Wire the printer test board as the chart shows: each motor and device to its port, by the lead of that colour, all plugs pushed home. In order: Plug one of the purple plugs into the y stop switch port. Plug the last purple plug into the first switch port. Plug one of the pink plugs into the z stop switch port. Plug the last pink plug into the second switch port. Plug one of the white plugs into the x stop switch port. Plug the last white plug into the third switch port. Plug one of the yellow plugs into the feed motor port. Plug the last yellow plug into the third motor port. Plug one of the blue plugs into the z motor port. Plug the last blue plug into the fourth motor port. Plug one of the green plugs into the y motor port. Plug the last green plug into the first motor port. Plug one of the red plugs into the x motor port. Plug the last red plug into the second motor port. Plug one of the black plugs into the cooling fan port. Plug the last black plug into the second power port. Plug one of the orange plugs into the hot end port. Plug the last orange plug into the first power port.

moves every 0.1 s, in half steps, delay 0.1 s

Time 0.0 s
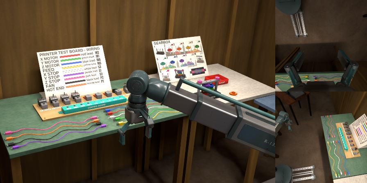C523 R504665523500600500413500450096e528616519

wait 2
R500502500
Re500500500
hold
Re502496501
Re501498498
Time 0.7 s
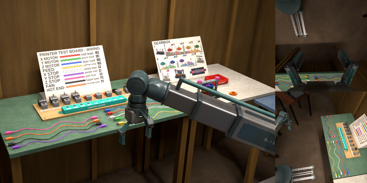C523 R504665523500600500413500450096e528616519

Re500496500
Re503494499
Re503494499
R500502500e501496498
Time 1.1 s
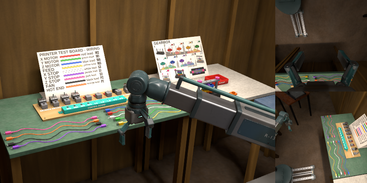C523 R504665523500600500413500450096e528615519

Re502494501
Re503492499
Re503492499
Re503492499
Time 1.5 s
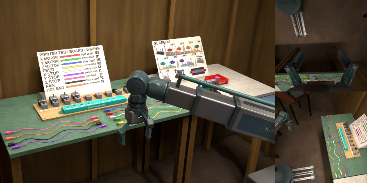C523 R504665523500600500413500450096e528614519

Re503492499
Re503492499
Re503492499
R500498500e500492500
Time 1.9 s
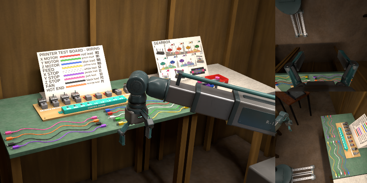C523 R504665523500600500413500450096e528613519

Re503490499
Re501492498
Re501494498
Re503494499
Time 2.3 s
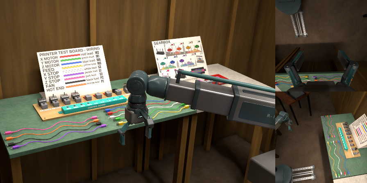C523 R504665523500600500413500450096e529611519

R500498500
R500498500e500496500
hold
hold
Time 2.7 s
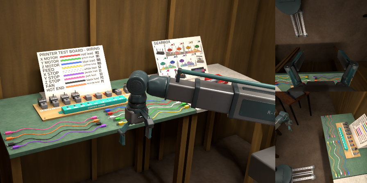C523 R504665523500600500413500450096e529611519

hold
hold
B502500500
B510500500
B522500500
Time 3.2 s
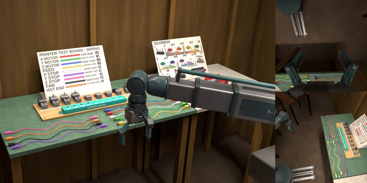C523 R504665523500600500413500450096e529610519

B534500500
B544500500
B553500500
B560500501
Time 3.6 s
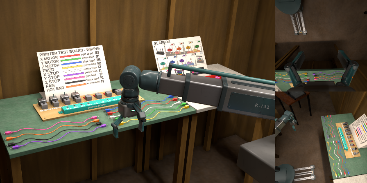C523 R496665537500600500413500450096e522610531

B564500501
B566501500
B565501500
B563500500
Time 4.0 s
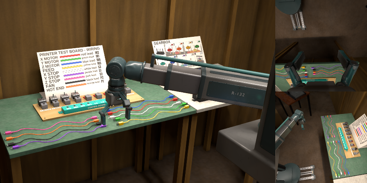C523 R482665560500600500414500450096e508610554

B558499500
B551500500
B542501500
B531500500
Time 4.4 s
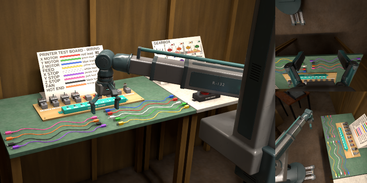C523 R470665581500600500414500450096e496610576

B519499500
B508500500
hold
hold
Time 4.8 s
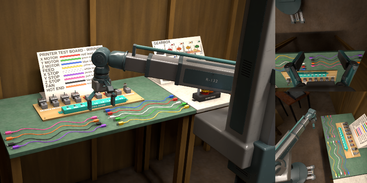C523 R466665588500600500414500450096e491610584

hold
hold
hold
hold
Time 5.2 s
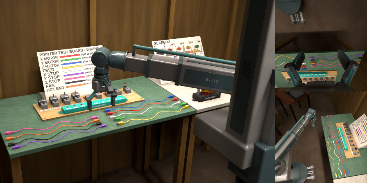C523 R466665587500600500414500450096e491610583

hold
R499508509496490495460
R498516522492480490460
R496528540487464482460
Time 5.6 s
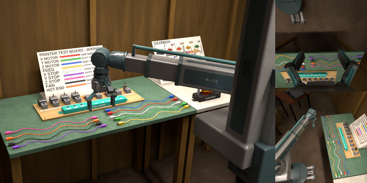C523 R466666588501600499415501447096e491610584

R495538556483450475460
R495546563480440468460
R494550569478436467460
R493550574479434465468
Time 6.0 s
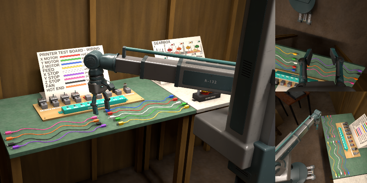C523 R466672597518598492435505424048e481616595

R492552576480432464500
R493554578484432466500
R492556580489432469500
R492556583494430472500
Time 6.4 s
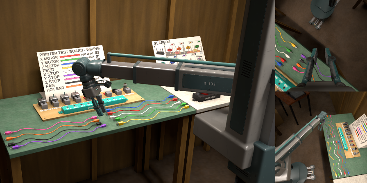C523 R464682611542591493473505404024e466628607

R490556586496430473500
R491558589501430469500
R491560592504432464500
R491558589509434456500
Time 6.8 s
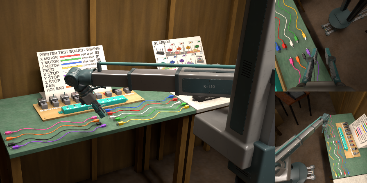C523 R463692626556582512515504401024e456641613

R491554584513438454500
R491542570514450459500
R494530551512462467500
R496516528507478481500
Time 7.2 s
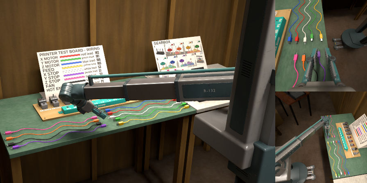C523 R461701641567564538548501412024e447658613

hold
R499502502
hold
hold
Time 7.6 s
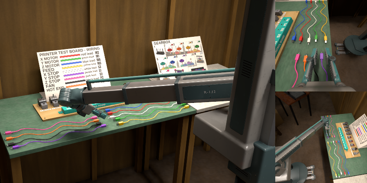C523 R461702643568559544554499416024e446663612

R500516500
R501534503501500503500
R501552503
R501558503
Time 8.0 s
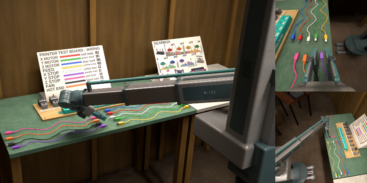C523 R461706643568559544554500416024e446665612

R499554502
R500542500499502502500
R500524500
R500512500499500502500
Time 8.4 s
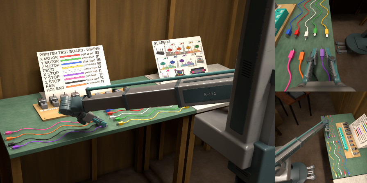C523 R461714643567560544554501416024e446673612

hold
R500500500
hold
R500500500500500500476
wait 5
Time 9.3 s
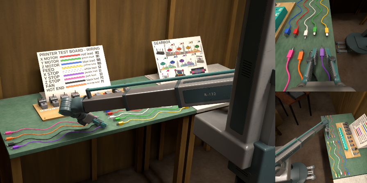C523 R461715643567560543554501416024e446674612

hold
hold
hold
hold
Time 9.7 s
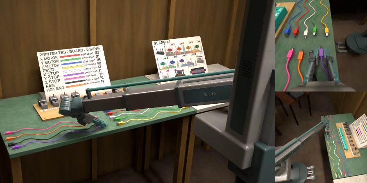C523 R461715643567560543554501416013e446674612

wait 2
R503478502498500503500
R507458504494502510500
R517450514483502530500
R526456522473504547500
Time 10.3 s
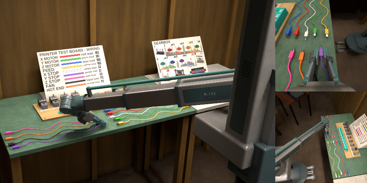C523 R461713644566562542554500416013e447671613

R534462529465504558500
R534464532462504563500
R533466533462506566500
R533468538462508566500
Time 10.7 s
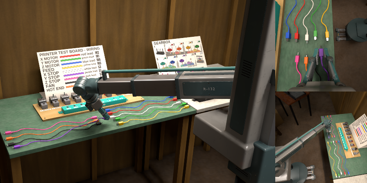C523 R466705648543586527552501414013e465652624

R530470545464510567500
R527472558467512567500
R521474575470516569500
R515478595473522568500
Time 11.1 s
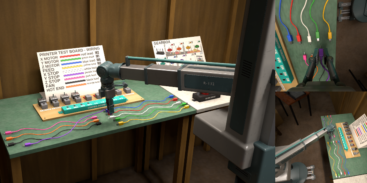C523 R472700656506600505546502411013e490640640

R509484612474528567500
R502488627476532563500
R493490638479534558500
R479492644483536553500
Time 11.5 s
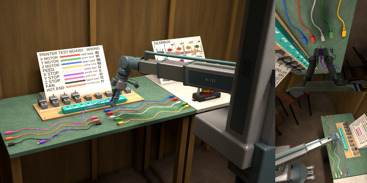C523 R474697674466593491531502405013e512640662

R457496641488536537500
R439502637492534523500
R423510631496528510500
R422516626498522503500
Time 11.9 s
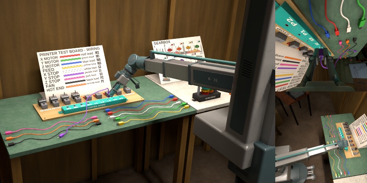C523 R468696699441581493510499400013e517646684

R428520616
R438522600
R452518579
R466514557
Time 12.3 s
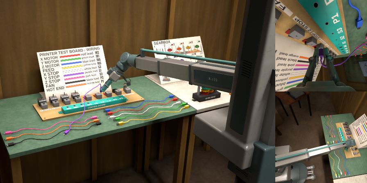C523 R455699720440580498500498400013e505650702

R482506531
hold
hold
hold
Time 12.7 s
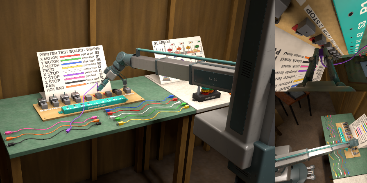C523 R450701727440580498500498400013e500651709

hold
R501506498500500493500
R503510499499502487500
R503514499500502488500
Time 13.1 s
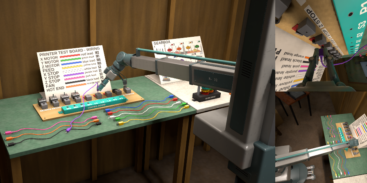C523 R451701727441580498500498400013e500651709

R502516501
R500512500
R498508499
hold
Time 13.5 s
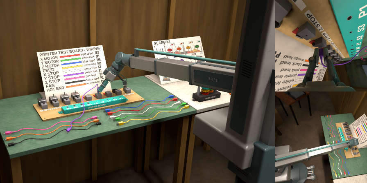C523 R451703727445583499499498400013e498652709

hold
hold
R500512500
R500520500
R498528499
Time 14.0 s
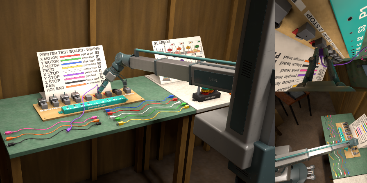C523 R451704727445583499499499400013e498652709

R497528501
R497528501
R497520501
R497512501
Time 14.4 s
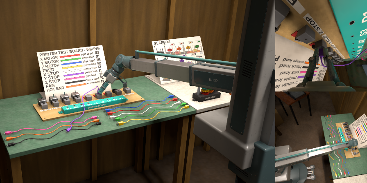C523 R451706727443582499499499400013e499655709

R497506501
R497502501
R497498501
hold
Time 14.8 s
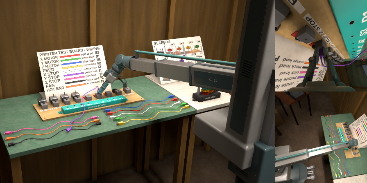C523 R451706727444583499499499400013e499654709

hold
R497498501500500500514
R497498501500500500508
hold
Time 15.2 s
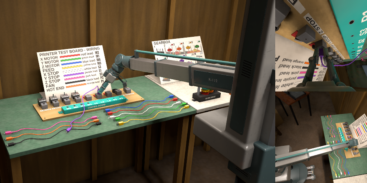C523 R451705727445583499499498400016e498654709

hold
R507492500
R517474499
R536446499
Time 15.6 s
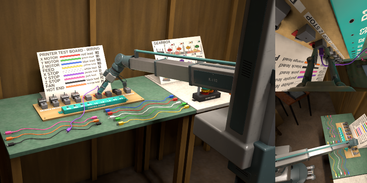C523 R451705727445583499499498400021e498654709

R555418500
R569398489
R575388468
R568400432498498499503
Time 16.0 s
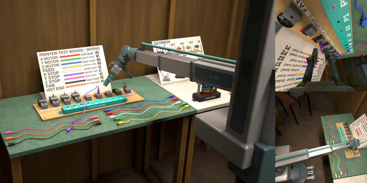C523 R461690726445583499499498400021e506642708

R552426393
R534452365499502497500
R522470350498504496500
R507482352493516488500
